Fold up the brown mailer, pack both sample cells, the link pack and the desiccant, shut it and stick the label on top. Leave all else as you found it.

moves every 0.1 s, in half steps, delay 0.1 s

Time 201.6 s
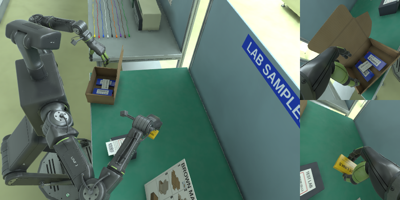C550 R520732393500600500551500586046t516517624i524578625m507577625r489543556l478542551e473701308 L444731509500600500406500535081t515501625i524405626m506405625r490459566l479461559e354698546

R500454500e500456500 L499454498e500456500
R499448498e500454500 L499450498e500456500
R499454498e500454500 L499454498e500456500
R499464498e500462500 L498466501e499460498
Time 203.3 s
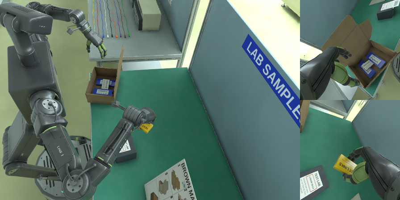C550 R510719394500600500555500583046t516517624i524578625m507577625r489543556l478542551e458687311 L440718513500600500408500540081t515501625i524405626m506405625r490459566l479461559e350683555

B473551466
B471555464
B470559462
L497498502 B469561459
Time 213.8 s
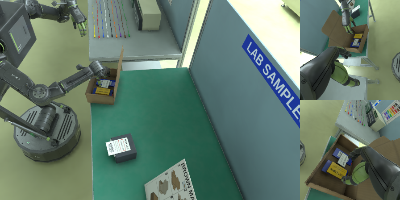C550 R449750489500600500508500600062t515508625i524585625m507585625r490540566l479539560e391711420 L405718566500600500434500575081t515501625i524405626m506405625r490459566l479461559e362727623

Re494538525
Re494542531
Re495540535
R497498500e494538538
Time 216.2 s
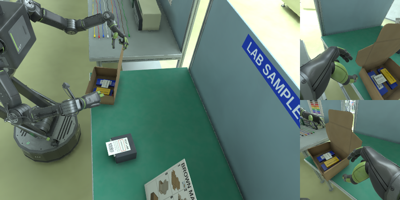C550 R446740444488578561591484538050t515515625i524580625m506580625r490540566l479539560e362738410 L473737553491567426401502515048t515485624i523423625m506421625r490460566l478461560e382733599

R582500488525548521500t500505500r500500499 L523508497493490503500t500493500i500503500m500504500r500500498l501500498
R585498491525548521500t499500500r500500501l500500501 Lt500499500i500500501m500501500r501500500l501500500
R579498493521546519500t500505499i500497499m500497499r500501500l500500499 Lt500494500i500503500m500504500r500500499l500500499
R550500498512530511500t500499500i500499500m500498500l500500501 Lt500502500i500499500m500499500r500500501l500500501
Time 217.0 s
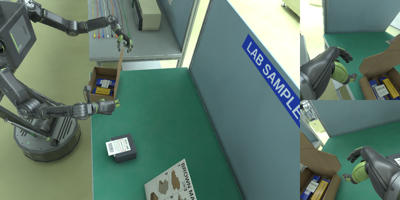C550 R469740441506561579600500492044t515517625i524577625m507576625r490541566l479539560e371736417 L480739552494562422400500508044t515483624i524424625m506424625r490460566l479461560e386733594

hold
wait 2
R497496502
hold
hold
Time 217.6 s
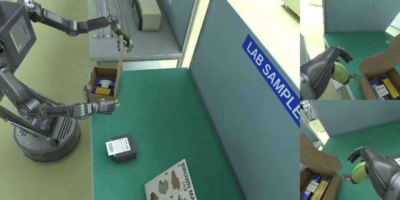C550 R469740442506562579600500492044t515517625i524577625m507576625r490540566l479539560e371736417 L480739552494562422400500508044t515483624i524424625m506424625r490460566l479461560e386733594

hold
R505498529t500503500i500499500m500499500l500500499 L496498473t500497500i500501500m500501500
R512496557t501510499i499496500m500496499r500501498l500500498 L495500445t500491499i500504499m500504499r500500498l500500498
R515494570t500505500i500495500m500495500r500501500l501500500 L495502433t500495500i500505500m500505500r499500500l500500499
R513494561t500504500i500498500m500498500 L496502437t500496500i500502500m500502500r500500499
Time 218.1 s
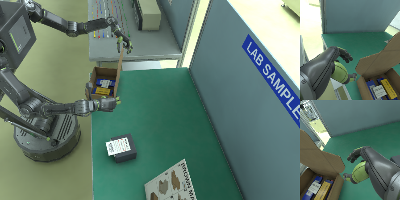C550 R470740448506562579600500493040t515520624i524575625m507575625r490540565l478539559e373736420 L479739546494562422400500508040t515480624i523425625m506425625r490460566l479461560e386734592

R506496539t500510498i500494499m500494499r500500499l500500499 L496500460t501489498i500506499m500506499r500500498l500500498
Rt500499500i500499500m500499500r500500501l499500500 L497498487t500498500i500501500m500501500r500500501l500500501
R498498501l500500501 Lt500492499i500505500m500505499r500500499l501500499
Rt500500501i500497501m500497501l500500501 Lt499501502i500502501m500503501r500500502l501500502
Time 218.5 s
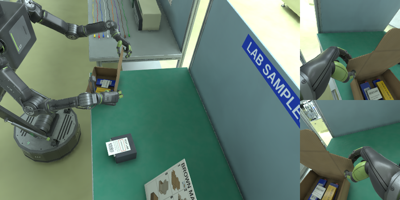C550 R472739456506562579600500492026t515529623i523570625m507569624r490541565l478539559e375737424 L479740537494562422400500508025t516471623i524431624m506430624r490460564l478461558e386735588

Rt500503500i500496500 Li500503500
Rt500504500i500495500m500495500 Lt500499501i500504500m500503501l500500501
Rt500504500i500494500m500495500 Lt500496500i500504500m500505500
Ri500495500m500495500 L497496500t500495500i500504500m500505500
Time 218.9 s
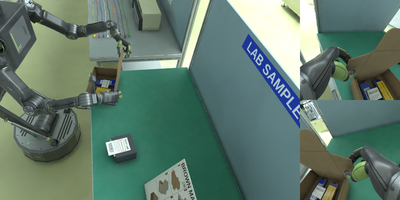C550 R472739456506562579600500492024t515528624i524567625m507566625r490541566l478539560e375737424 L479740537494562422400500508022t515471625i524434625m506434625r490460566l479461560e386735588

Rt500504500i500494500m500495500 Lt500495500i500504500m500505500
Rt499504500i500494500m500495500 Lt500495500i500504500m500505500
Rt499504500i500494500m500495500 Lt500495500i500504500m500505500
Rt500504500i500494500m500495500 Lt500495500i500504500m500505500
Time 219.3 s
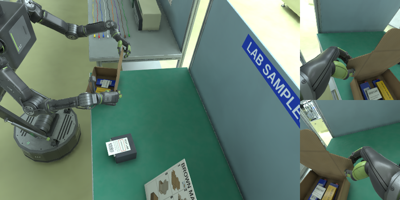C550 R472739456506561579600500492013t515532624i524560626m507560625r490541566l478539560e375737424 L479740537494562422400500508010t515465625i524439625m506440625r490460566l479461560e386735588

Rt500504500i500494500m500495500 Lt500495500i500505500m500505500
Rt500504500i500494500m500495500 Lt500500499i500505500m500505500
Rt500504500i500499499m500495500 Li500505500m500505500
Li500505500m500500499
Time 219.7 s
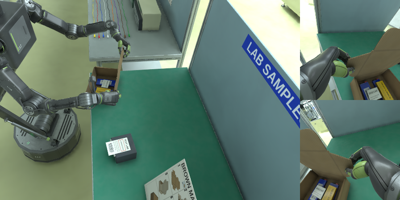C550 R472739456506561579600500492002t515537624i524554627m507554626r490541566l478539560e375737424 L479740537494562422400500508001t515462625i524444625m506446626r490460566l479461560e386735588

Rt501508497i499493498m499497498r500500499l501500499 Lt500492498i500501499m500501499
Rt502516493i498489496m499493495r500500497l501500497 Lt501483495i499504497m500504497r500500497l500500498
Rt502522490i496485494m499490493 Lt502476491i498507496m499509495l501500497
Rm499491495r500500497l501500497 Lt502477491i497510496m499511494r500500497
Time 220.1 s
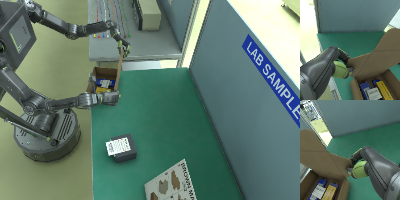C550 R472739456506562579600500492000t515538624i525552626m506552625r490541565l479539559e375737424 L479740537494562422400500508000t515461624i524446625m506447625r490460566l479461559e386735588

Ri496487495r500500497l501500497 Lt502479491r500500497l501499497
Lr500500497
Rr500500497l500500498 Lr500500497l500500498
Rr500500497l500500498 Lr500500497l500500498
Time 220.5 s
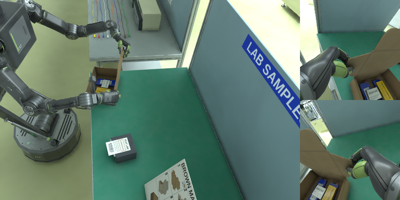C550 R472739456506561579600500492000t515539624i524552626m505551625r490540561l479539555e375737424 L479740537494562422400500508000t515459624i523446625m506447625r490460561l479460555e386736588

R496496501500502500500t503526488i495485493m500489494 L496498501500496500500t503475488i498512494m499513492l500500498
R488498502500518500500t506538478i493478488m499483489r499501498l500501498 L490498500500480500500t506463478i496519490m499519487r500499498l500499498
R481498502499538498500t506540476i495476487m498482488r499501498e460542514 L482500499500462500500t507460476i496520490m500521487r500499498
R477496506499546498500t506541475 L476498499500454500500t507460475l500499499
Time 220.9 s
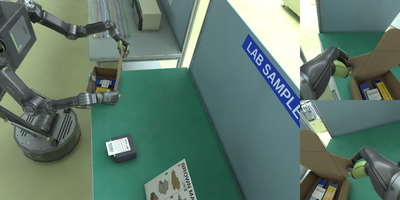C550 R472740456510561578599501487000t515539624i520551626m508551624r490540558l479539553e373739424 L478740537498562421400500502000t515459624i524447625m502448624r490460558l479460553e384737588

R475496510500546500500i494477488m497481488r500501499l500501499 L475498494500454500500i495519490m499521487r500499499l500499499e457544475
R476496514500546500500r500501499 L476498489500452500500t506461476m498522486l500499499
R475496517502548499500 L473498486500452500500
R473494524502548499500e473530547 L469498481500452500500m498523485r499499499e468536447
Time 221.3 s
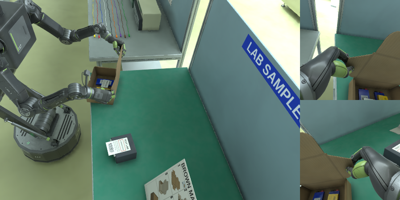C550 R468739457536562569589500454000t515540623i524551626m507552625r490542557l478541551e363748430 L475740537525562426405500467000t515458623i523447625m506446625r490459557l478459552e374747585

R472494530500546500500t506539476m497479486r500501499l500501499e481520533 L468498477500452500500e475526456
R474494538500544500500e491512530 L469498468499454498500e486516463
R477496544502544499500e500508536 L470498462497456500500e496508463
R482496551502538499500e509502537 L472500456498460501500e506504459
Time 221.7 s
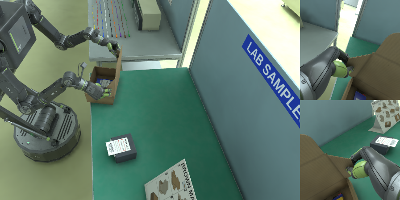C550 R463739459559562552566500425000t515540623i524551626m506552625r490542556l478542551e358753437 L470739535551562440423501436000t515458623i523446625m506447625r490458556l478458551e368753576

R487496554502530499500t504531484i494481491m498485491e516498533 L480500452500468500500t504470484i497516492m499516490e513498462
R495496555502516499500t500512496i498493498m500496498e523492520 L488500450500482500500t500489496i499506498m500505498e520492474
R502496554500504500500t498500500i500500499m500502501e528486506 L494502448498494501500t499500500i501500500m500498501e527486489
R511498555500494500500t497498499i500502499m500503500e531482493 L503504446498506501500t498503500i502498500m500497501e530482502
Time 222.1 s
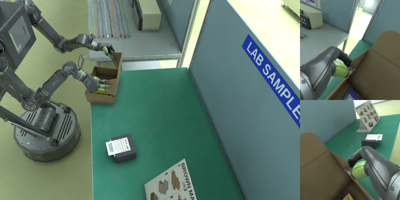C550 R461738467570561536546500411000t518539624i525554627m507551624r490543556l478542550e360753443 L466738528564562454441501419000t518459624i520444625m506447624r490458556l478458551e370752570

R516500549501488502500t497497499i499500499m500504499e530480486 L510506451498512501500t496505500i501499499m500496500r500500501e529480508
R511502532t496493499i499507497m500512500r500500503l500498504e520486489 L508506465t496508499i501498498m500492499r500502503l500500503e521486507
R501502514t496500499i499504497m500507501r500499504l500499503e507494487 L502504486t496504499i501505497m500494500r500502506l501502505e509492508
R492502483t496495499i499509495m499509501r500498507l501498506e495496465 L494502518t497507498i501503496m500492500l500501503e501494533
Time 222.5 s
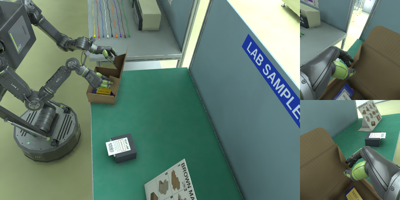C550 R463738474570561538547500412018t517529625i525566629m507558624r490543556l478541551e366750442 L467738521564561453440501420018t517469625i523430627m506440625r490459557l478458552e376749571

R485500453500494500500i499507495l501499503e485496446 L492500547500506503500t498508499i500501497m500494500l501502504e492496555
R493500437500486500500t500492500i499513496m500510500r500500504l500500503e478494431 L502500563500514503500t499510499i500494498m500492500r500500502e488492571
R504498438500478500500t501495500i500505500r500500502l500500502e481486428 L513498561500522500500t501505501i500493500r500500502l501501503e490486574
R508498458500484500500i500499503r500500502 L513498538500516500500i500496501r500500502l500500502
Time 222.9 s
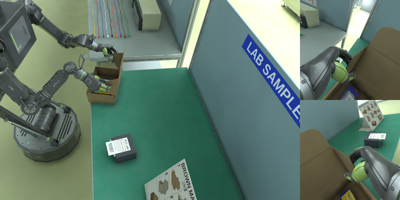C550 R462739467567561542552500415033t514524624i523575622m506567625r490541563l478540556e363749432 L467739528560562449436500424031t513478623i524431623m506431625r490460563l479461557e374748581

R498498481500492500500i500494503l500500502 L499498518500508500500i500499502r500500502l500500502
R470498475500488500500r500500502 L473496527500512500500r500500502
R447494456500478500500l501500501 L455494549500524500500i500501501
R456494448500466500500 L465494556500536500500
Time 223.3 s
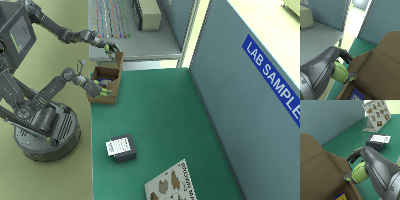C550 R461739460562561548561500421037t515521624i523573625m507573625r490541565l478540559e359748422 L466739535554562443428500431037t515480624i524427625m506428625r490460565l478461559e371747591

R487496452500456500500 L492496550500544500500
R518500452500448500500l500499500 L523500545500550503500
R537502453500446500500i500501500m500501500 L542502540500554503500i500499500m500499500
R546504461500446500500 L552502533498554501500
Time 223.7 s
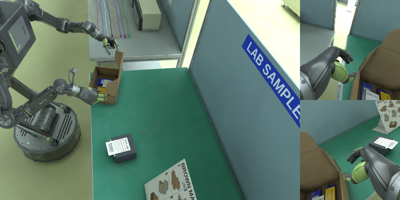C550 R456738451544562565583500444037t515521624i523573625m507573625r490541566l479539559e351739403 L463739545534562430410500456037t515480624i524428625m506428625r490460566l479461560e366737610

R549504468500448500500t500496500i500504500m500504500 L553504524499552498500t500503500i500496500m500496500
R550506488502454499500 L552506504499546498500t500504500i500496500m500496500
R551512513500460497500t500496500i500504500m500504500 L551512480499540498500
R554520529499462498500t500495500i500504500m500504500 L549518466500538500500t500505500i500495500m500495500
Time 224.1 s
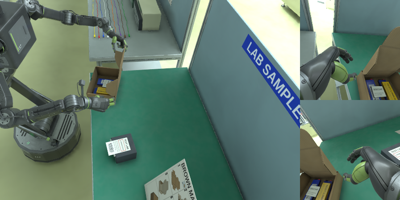C550 R465740445517562577598501478043t515518624i523576625m507576625r490541566l479539559e360727398 L473741549506562422400500493042t515482624i524424625m506424625r490460566l479461560e376726613

R553518532500464500500 L548518464500536500500
R534510524500476500500 L530510473500524500500
R510502510i500501500 L508502488502510499500
hold
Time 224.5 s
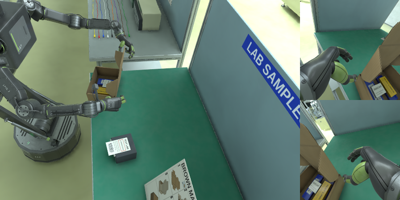C550 R475744451498561580600501503051t515514624i523579625m507580625r490541566l479539559e377724410 L482745542486561422402499517051t515486624i524420625m506420625r490460566l479461560e391723599

hold
hold
hold
R501500502 L502500499
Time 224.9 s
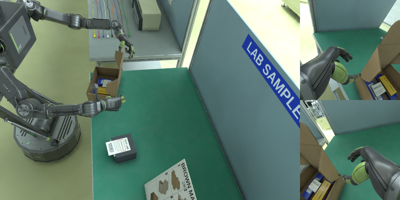C550 R475744451498561579600500503052t515513624i523580625m507580625r490541566l479539559e377724410 L482744542486562423402500518052t515486624i524419625m506420625r490460566l479461560e391723599

R501500502 L502500499
R500498500
hold
hold
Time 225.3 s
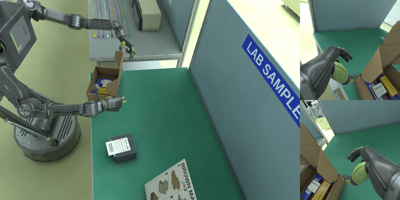C550 R475744451498561579600500503052t515513624i523580625m507580625r490541566l479539559e377724410 L483745542486562423402500518052t515486624i524419625m506420625r490460566l479461560e391723598

hold
R490496529t500497500i500503500m500504500 L487496474t500504500i500497500m500497500
R484494557t500496500i500504500 L479494448m500496500
R480494567 L472494436499502498500i500497500
R482494563t501502500i501500500m499500500 L473494440t501499500i500501500m500501500
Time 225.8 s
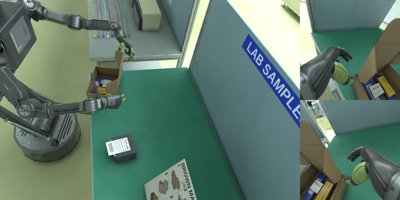C550 R474744457498561579600500503056t514511624i523582625m507583625r490541566l479539559e376726411 L481744536486562423402500518056t514489624i524417625m506417625r490460566l479461560e390725598

R486496562t501511500i500495500m499495500r500500499 L478498441t501488499i499506500m500506499r500500499l500500499e503504490
R493498562t502523497i499489499m500489498r500500497l501501498 L487500442t502475496i499512499m500512498r500500497l501500497e508502484
R501500556t503534492i498483498m500484496l501500497 L494500448t504463491i499518498m500517496
R508500545t504536489i498481497m500482495r500500497l501500497 L501500456t504462487i499520496m500519495r500500497l501499497
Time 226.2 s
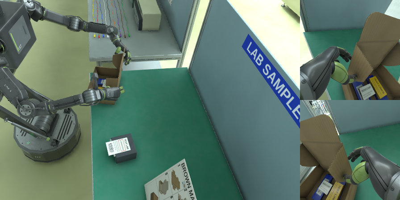C550 R471743470498561579600500503044t515519624i523578625m506578625r490541565l479539559e376728413 L476744524485562423402500519043t514481624i523423625m506422624r490460565l478461559e390726596

R510500528t504530488i499481495m499484495r500500497l500500498 L505498471t503478493i499514497m500512497r500500497l501500497
R507498518t503521491i499482494m499488496r500500497l500500498 L505498483500500500500t502485495i499517495m500512497l500500498
R505496509t502516493i499481493m500486496r500500497l500500498 L503496490i499516495m500510498r500500497l500500498
R504496512t502516493i499481494m500488497r500500497l501501498 L500498487t502487495i499516495m499510497r500499497l500499498
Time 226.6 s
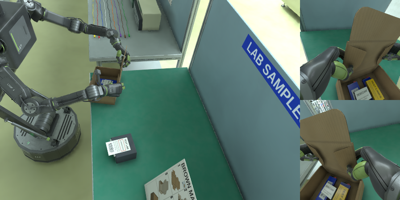C550 R474744476498561579600501502001t516546617i522563623m505561620r490541561l479539555e378729417 L478745518486562423402500518002t516455618i523437623m506439621r490460561l479461555e392727593

R506498513t503520491i498481494m500487496l501501498 L500500484t502483493i498516495m499511497
R505498516t503524488i498481493m499487495r500501497l500501498 L502500483t503479490i498516494m499511496l500499498
R504500517t503525487i498481493m499487495 L503502482t503476489i498517494m500511496r500499499
R503500520i498481492m499487494l500501499 L502502480t503475487m500511495r500499499l500499499
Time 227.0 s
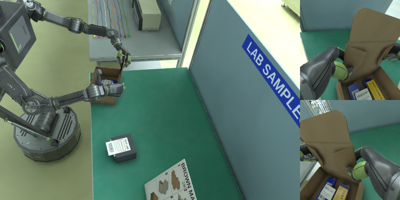C550 R475744476499562579600500501000t516544619i522561624m506558621r491541558l479540553e379728418 L479744518486562423402500518001t515457620i522440623m505443621r490459558l479460553e393726591

R501500520r499501499l500501499 Lt505472485m500512495r500499499l500499499
Rt504527484i498482493
Lt505471484i497518493m499513494r500499499
Rr500501499
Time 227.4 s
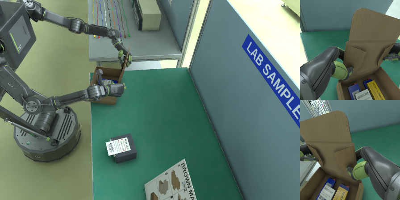C550 R476744476499562579600500501000t515544619i521561624m505557622r490542557l479541551e380728418 L480745518486562423401500517001t516457620i523440624m506443622r490458557l478458551e393725590

hold
R496500521
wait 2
R495498517t502514493i499491496m500493497 L493502485t502484493i500510497m501507497
R496498514t499500500i500499500m500499500 L493502488t500499500i500501500m500501500
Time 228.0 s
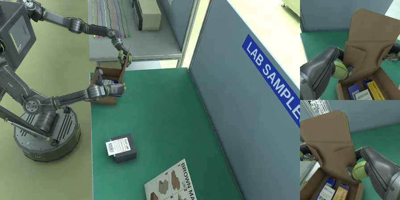C550 R476744476499562579600500501000t516544619i523561624m505557622r490543556l478541551e380728418 L480744518487562423401500517000t515457620i521440624m504443622r490458557l478458551e393725590

R496498511t500498500i500502500m500502500 L494500492t500502500i500498500m500498500
R495496507t500499500i500501500m500501500 L493500495t500500499i500499500m500499500
R492496493t501499500i500502500m500503500 L492498506t500501500i500498500m500498500
R486496483m500501500r500500501 L490496516
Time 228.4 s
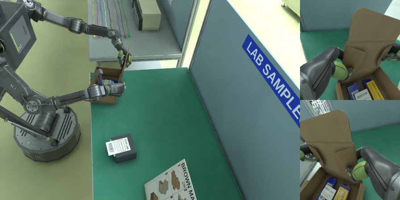C550 R476744477498561579600500502005t516541620i523563625m505559622r490543556l478541551e380728419 L480744517485561422402500518005t515460621i521438625m504441623r490458557l478458551e393726590

R484496477t500482503i500515501m500516502r500498503l500498502 L487496523t500519502i500485500m500484501r500501502l501502502
R485496471t499466503i501527500m500527502r500498506l500498505 L490496529t500534502i501472499m500474501r500503504l501502503
R487496452t499462501i500524499m501526501r500500504l501498505 L494496551t501537501i502474499m502472501r500501506l500502506
R481498428t499486501i500499500m501502501r500500503l500500502e477492462 L492496573t500515501i502499500m502496501r500501504l500501505
